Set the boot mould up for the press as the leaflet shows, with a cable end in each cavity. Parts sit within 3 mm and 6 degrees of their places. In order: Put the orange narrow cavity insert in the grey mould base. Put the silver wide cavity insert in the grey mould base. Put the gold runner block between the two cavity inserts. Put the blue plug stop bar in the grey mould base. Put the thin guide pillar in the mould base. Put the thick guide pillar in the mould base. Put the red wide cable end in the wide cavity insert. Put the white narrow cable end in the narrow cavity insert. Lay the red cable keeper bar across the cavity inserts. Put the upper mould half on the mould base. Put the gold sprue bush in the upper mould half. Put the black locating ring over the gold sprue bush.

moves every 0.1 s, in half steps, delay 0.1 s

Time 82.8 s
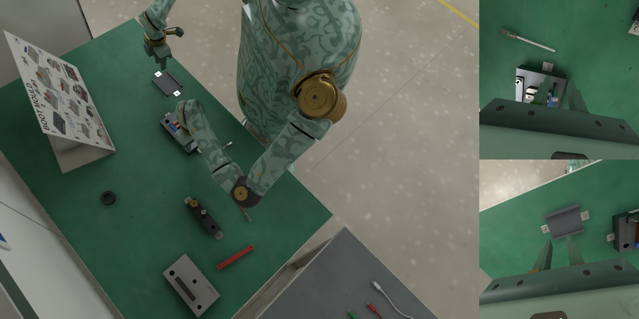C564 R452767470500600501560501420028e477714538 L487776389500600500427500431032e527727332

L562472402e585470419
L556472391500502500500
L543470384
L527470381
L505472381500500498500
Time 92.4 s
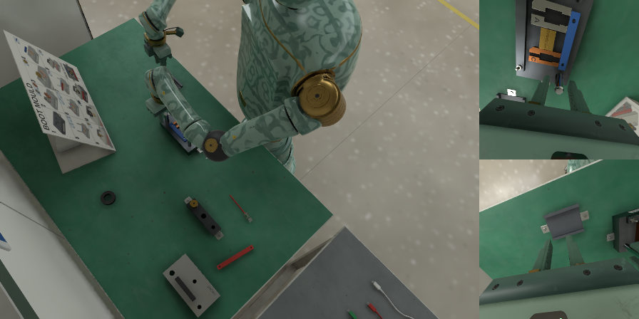C564 R452767470500600501560501420028e477714538 L459778420500600500426500432036e506722365

L503478496
L505454493
L521436476500502500500
L539428455
L560452430
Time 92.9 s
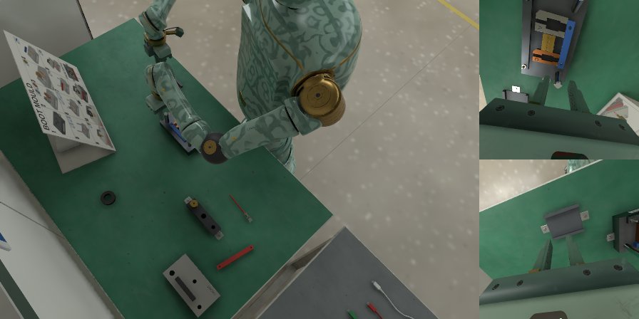C564 R452767470500600501560501420028e477714538 L461769418499600500426500433036e505719360

L578486411500502498500
L584512402e565512396
L586524403499502496500e579520405
L586528403499502496500e590518412
L586530403498502498500e602512416
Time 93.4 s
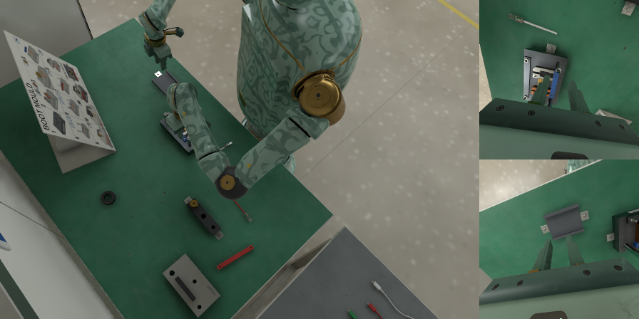C564 R452767470500600501560501420028e477714538 L481765395499600501425499434036e519718333

L586530403498504498500e611506422
L586528403
L584528402500502498500
L584530404
L583530406
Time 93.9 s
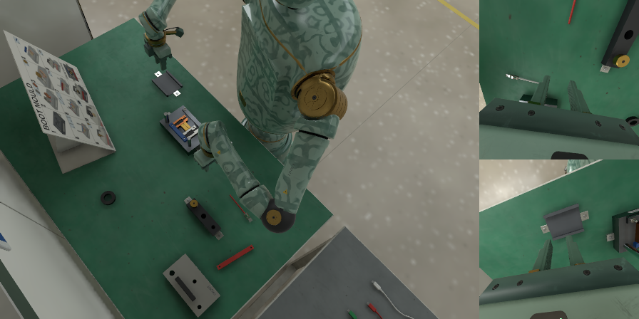C564 R452767470500600501560501420028e477714538 L504773368499600500423500436036e550718312

L581528410498502500500
L571530420
L556530433500502498500
L540532453
L526530472500500500500
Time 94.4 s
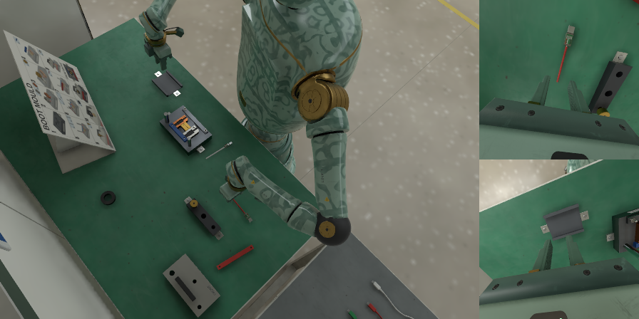C564 R452767470500600501560501420028e477713538 L524781345500600500422500437036e579705303

L512520488
hold
L502500500
hold
hold
L500500500
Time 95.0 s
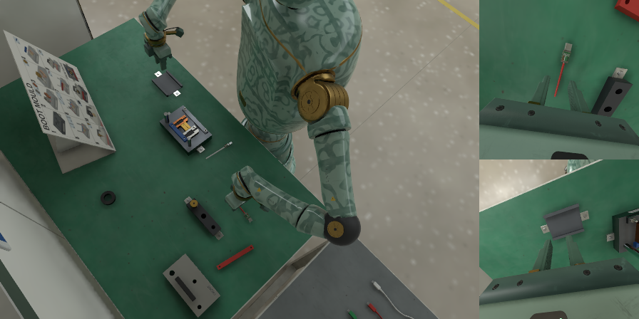C564 R452767470500600501560501420028e477713538 L527786341500600500422500437036e582703303

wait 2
L500498500500500500492
L500502500
L500508500
L500512500
L498510498
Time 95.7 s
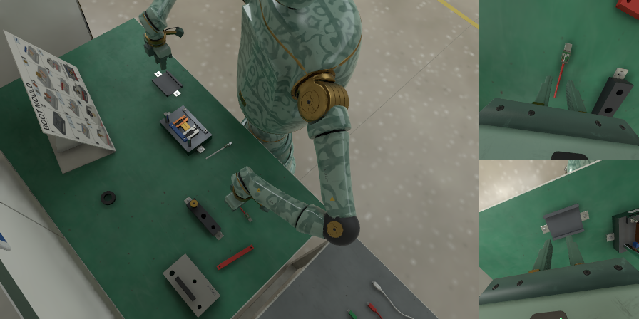C564 R452767470500600501560501420028e477714538 L527787341500600500422500437028e582704303

L498510498
L500510500
L500510500
L500510500
L500508500
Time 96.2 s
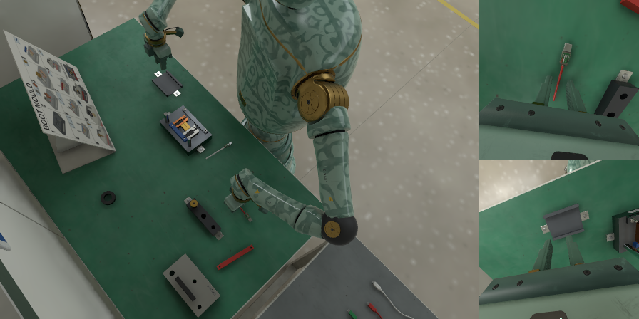C564 R452767470500600501560501420028e477714538 L527790341500600500422500437028e581705304

L500508500
L500506500
L500504500
L500500500
hold
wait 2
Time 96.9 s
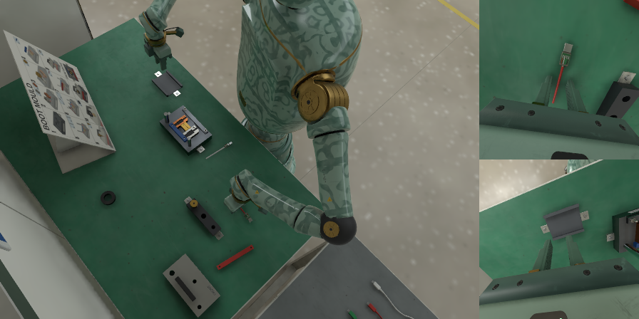C564 R452767470500600501560501420028e477714538 L527792341500600500422500437028e581706304

hold
hold
L500498500
hold
hold
hold
L502500500500500500472
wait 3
L500494500
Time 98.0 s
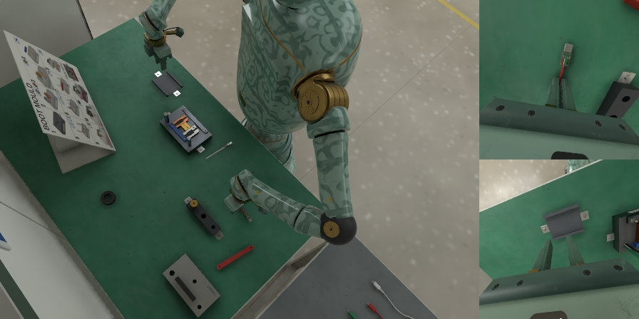C564 R452767470500600501560501420028e477713538 L527792341500600500422500437003e581706304

L500484500
L496470509500504500500
L489458524500512500500
L476450548500526500500
L463448574500542500500
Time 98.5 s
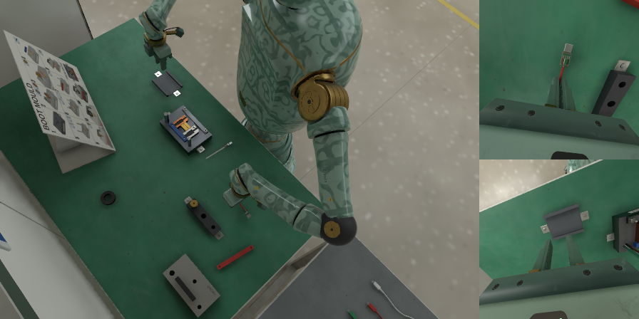C564 R452767470500600501560501420028e477713538 L525784345500600500418500443003e580705303

L455452593500552498500
L449456604500556498500
L446458610500556500500
L446460610500558500500
L448460610500558500500
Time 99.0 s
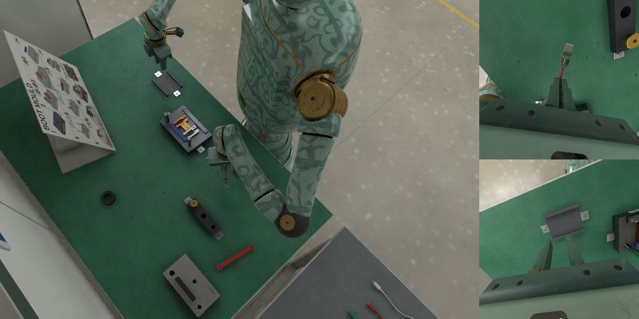C564 R452767470500600501560501420028e477714538 L512771372500600500401500489003e556718310

L448460610502558500500
L446462610502556500500
L446466610502556500500e392496593
L451490607502556502500e424514597
L457526596502554502500e461540596
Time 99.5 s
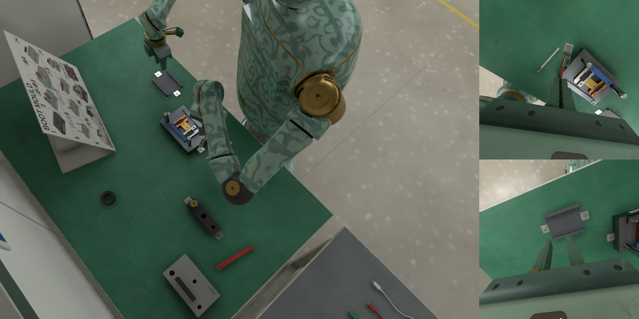C564 R452767470500600501560501420028e477714538 L497762402501600499410501544003e521719332

L468554571502548500500e499558579
L482568539504540501500
L495564517504528503500
L501550504502514502500
L502532500
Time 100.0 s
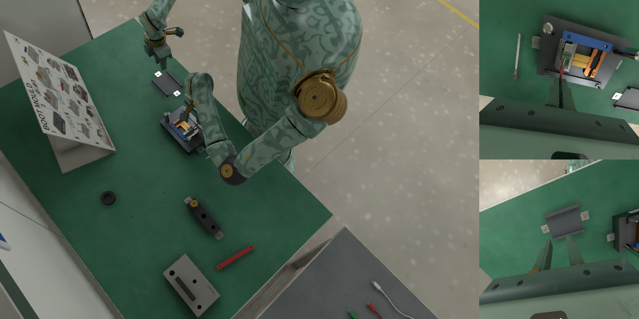C564 R452767470500600501560501420028e477713538 L491776416501600500432501574003e519732350

L500514498
hold
hold
hold
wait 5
L500502500500500502500
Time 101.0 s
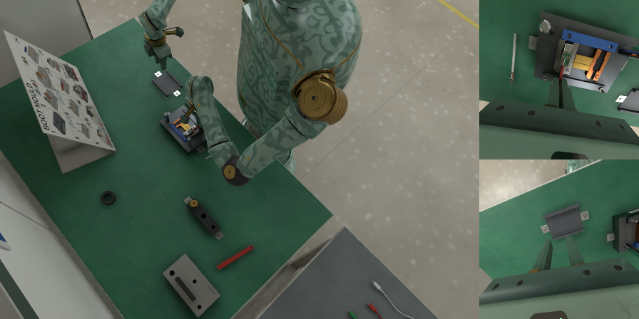C564 R452767470500600501560501420028e477713538 L491779415500600500432500574003e522734351

L498506498
L498508498
L500508498
L500506500
L500506500
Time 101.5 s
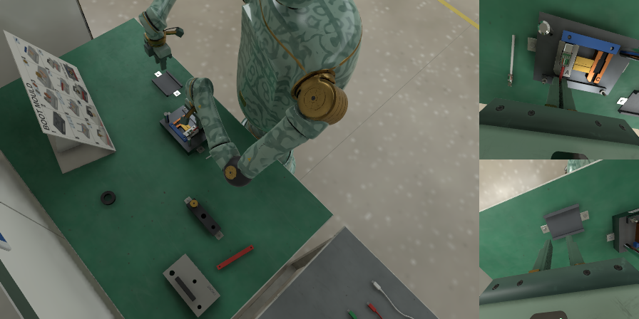C564 R452767470500600501560501420028e477713538 L490781415500600500432500574003e523735351

L500506500
L502504500
L502502500
L502502500502498500500
hold
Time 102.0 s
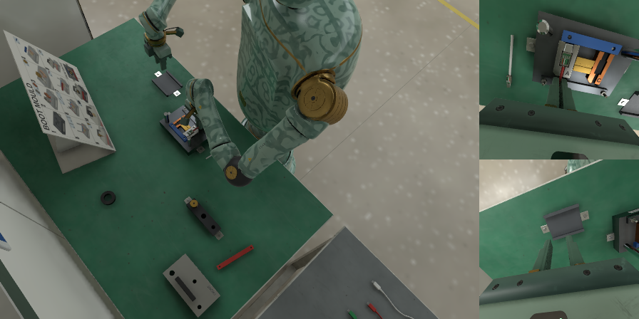C564 R452767470500600501560501420028e477713538 L490782415499600500432500574003e523736351

hold
L500500500500500500500
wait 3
L502500500500500500515
hold
hold
L500500500
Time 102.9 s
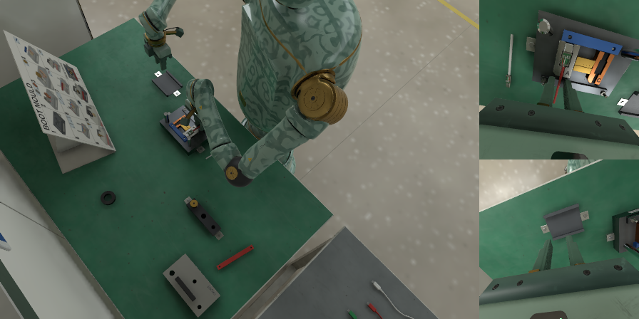C564 R452767470500600501560501420028e477713538 L490782415499600500432499573018e523736351

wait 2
L500496500
L500490500
L502482500
L500478500
L501474494500498498500
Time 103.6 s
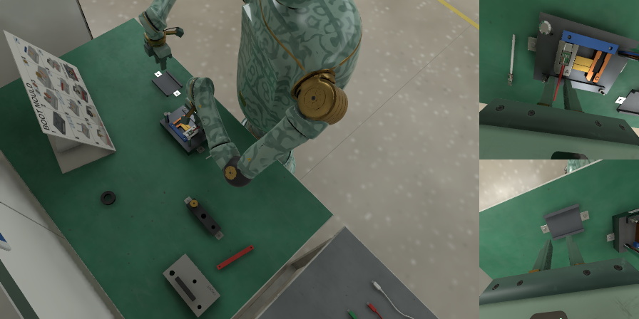C564 R452767470500600501560501420028e477713538 L490780415499600500432499573018e522735351

L507468477500486498500
R505500495 L513466456500472500500
R519502475 L518474436498456500500
R533504454 L523484421498444500500e534482431
R547506434 L525494415500438498500
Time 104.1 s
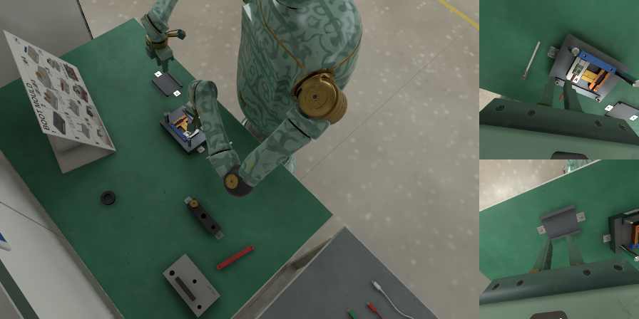C564 R455767466500600501560501420028e476714536 L493772404499600500415499553018e522729341

R561508418 L525498415500436498500
R569510405 L525500413498438500500
R572510400e476540404 L525500415498438500500
R573512398e484538395 L525502415498438498500
R575512398e489532390 L525502415498438498500
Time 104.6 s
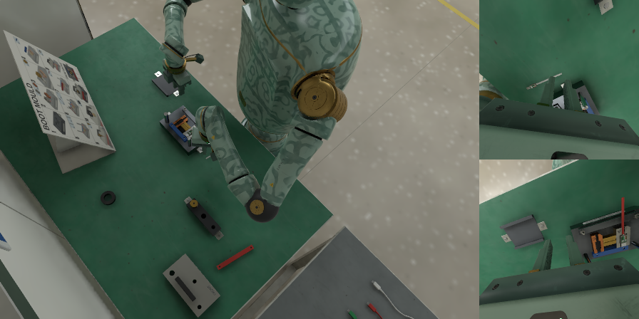C564 R472770442500600501560501420028e470724517 L500772381499600500400499496018e537724322

R575510398e495526387 L525500415500438500500
R575510398e504524385 L526500417500440500500
R573510398e514520385 L524500417498440500500
R572512400e526518387 L524502417498438498500
R572518404e539518395 L525500415500438498500
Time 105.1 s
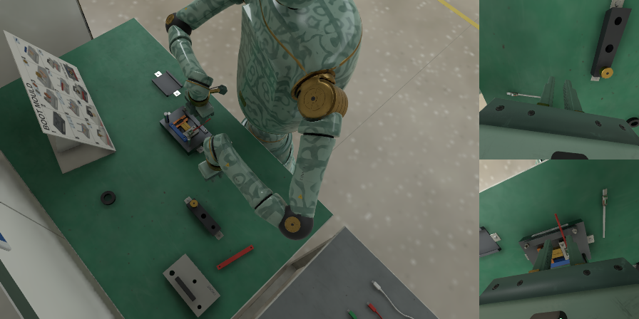C564 R493773414500600501560501420028e470731485 L507772357500600499419499441018e557716309

R566526411e550522410 L525500415500440500500
R553534429e554524433 L524500417498440500500
R538540450e549526459 L524500417498438500500
R522542472 L524500417500438500500
R508534489 L522500417500440500500
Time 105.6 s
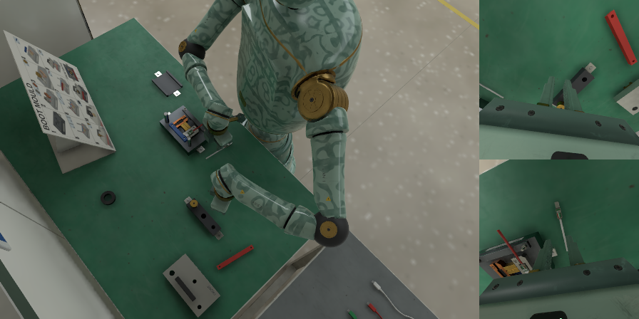C564 R507782394500600501560501420028e482736463 L514772334501600500466500406018e575703302

R502518498 L524500417498440500500
L524500417498438500500
L524502417500438500500
L524506417500440500500
L521510423498444502500
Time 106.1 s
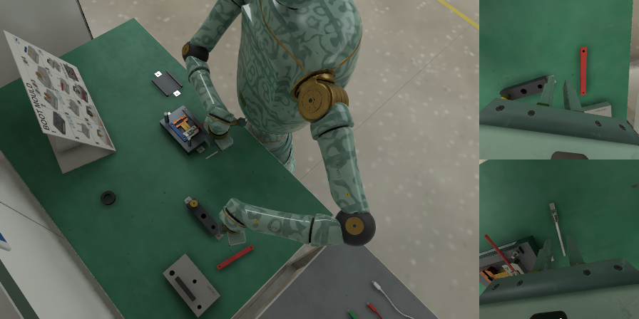C564 R508785393500600500560500420028e485738462 L520773313501600500518500402018e586692301

L519514434498452502500
L515520454498470500500
L509520473500488500500
L504512489
hold
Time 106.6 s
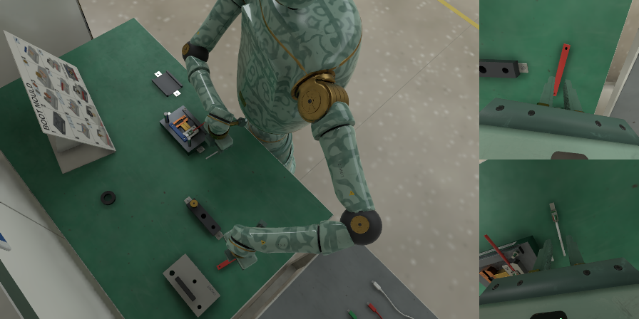C564 R508785393500600500560500420028e485738462 L524777298500600500552500415018e588689301

L500498502498500500500
L500498502
hold
R500502500
R500506500
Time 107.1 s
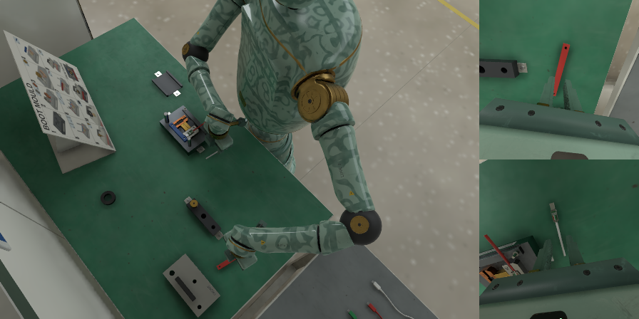C564 R508785394500600500560500420028e485738462 L524778297500600500552500415018e588689301

R502510500
R502510498
R500510498500498500500
R500510500
R502510500
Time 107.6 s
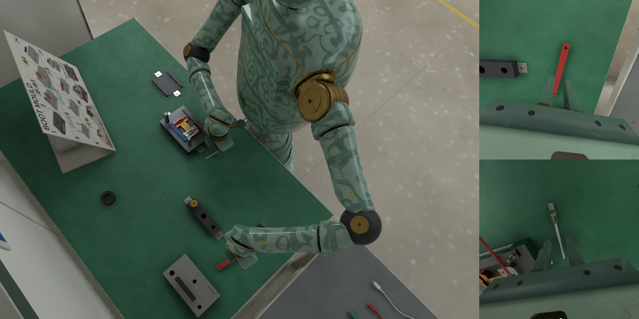C564 R508788393500600500561500420028e486739462 L524778297500600500552500415018e588689301

R500510500
R500510500
R500510500
R502508500
R502506500
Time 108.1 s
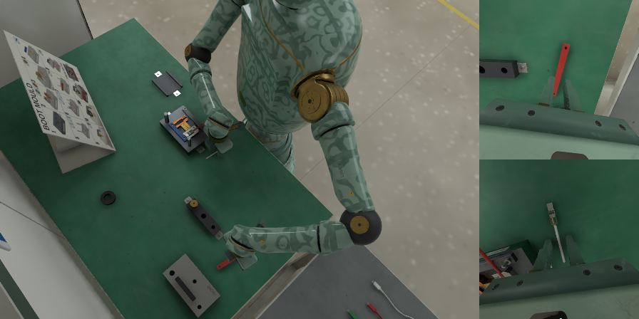C564 R508791393500600500561500420028e487740463 L524778297500600500552500415018e588689301

R500504502
R500500500
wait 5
R500498502
hold
hold
hold
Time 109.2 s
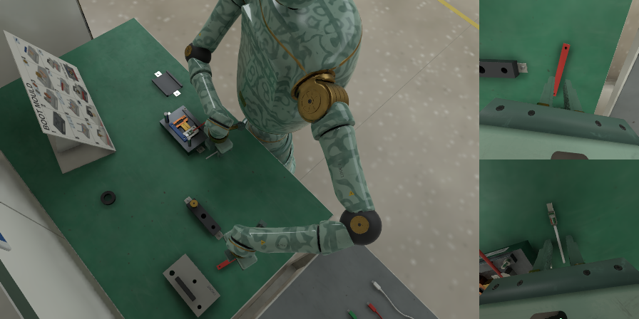C564 R508791393500600500561500420028e487740463 L524778297500600500552500415018e588689301

R500500500500500500472
hold
hold
hold
R502494500
R502484500
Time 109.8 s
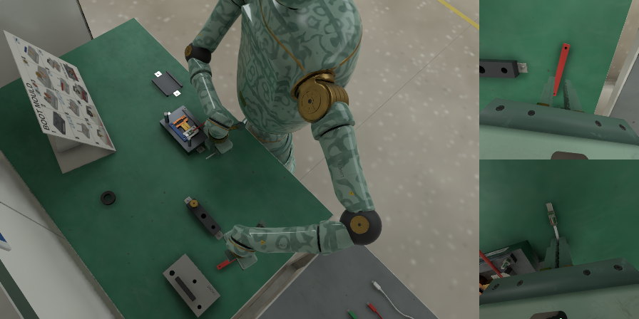C564 R508791393500600500561500420003e487740463 L524778297500600500552500415018e588689301

R500472502500492500500
R497460504500478500500
R497456504500460500500
R495462505500444500500
R492466509500438500500
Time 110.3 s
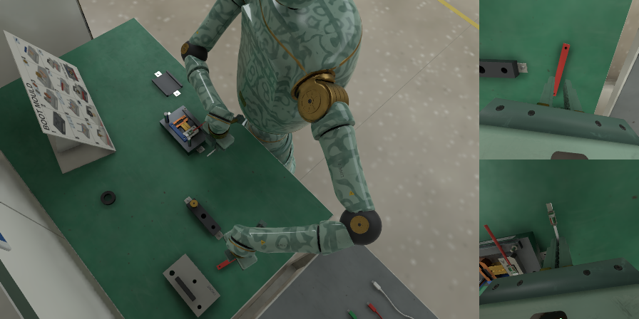C564 R508783393500600500573500432003e484737462 L524778297500600500552500415018e588689301

R491468513500436498500e481486502
R489470514500434498500e484488507
R486474518500434500500e482488511
R484478521500436500500e483490515
R481482525500436500500e484494519
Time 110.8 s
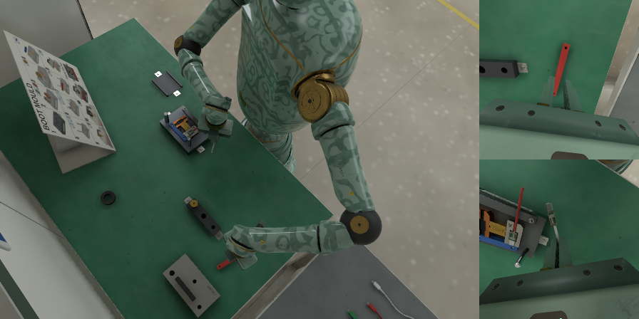C564 R505775397500600500599500487003e478733464 L524777297500600500552500415018e588689301

R479486526500434500500e488498522
R479490526500434500500e491502525
R481494527500436500500e493502527
R480496529500434500500e495504527
R478498528500434500500e498508530
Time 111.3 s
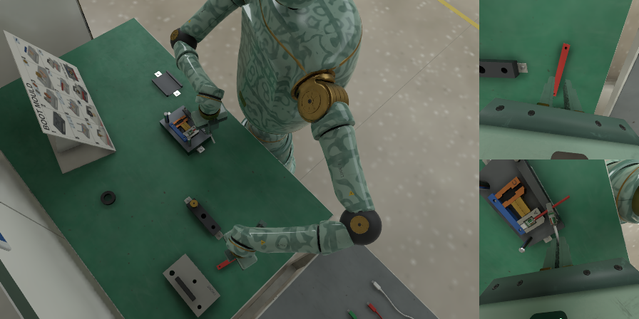C564 R499771404500600500588501548003e475733471 L524777297500600500552500415018e588689301

R478502528500434500500e502510531
R478504528500436500500e504510531
R478504528500436500500e504512531
R478506528500434500500e506512530
R478506528500434500500e498502530
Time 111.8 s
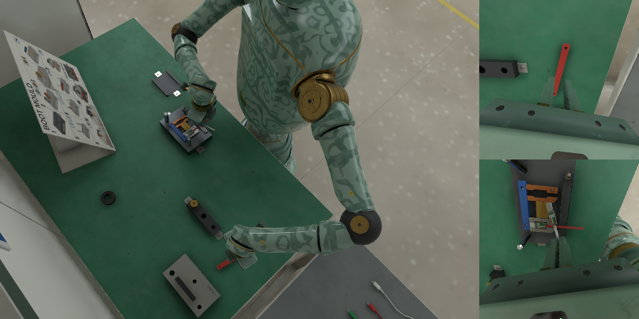C564 R493772412500600500543500590003e475736480 L524778297500600500552500415018e588689301

R479506526500434500500e492494531
R479506526500434500500
R479508526500434500500
R480508529500434500500
R480510529500436500500e514514531
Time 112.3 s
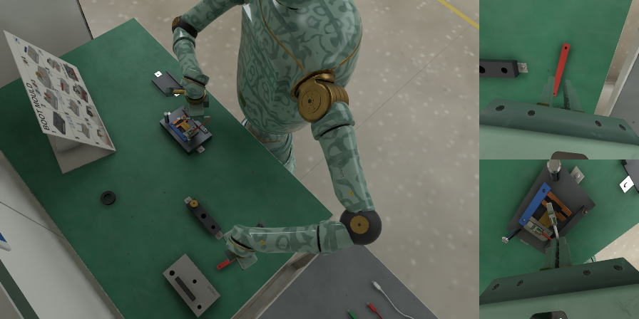C564 R487774419500600500481500598003e475736489 L524778297500600500552500415018e588689301

R479512526500436500500e519516528
R481516523500444500500
R486522520500464500500
R491522515500482500500
R495510507
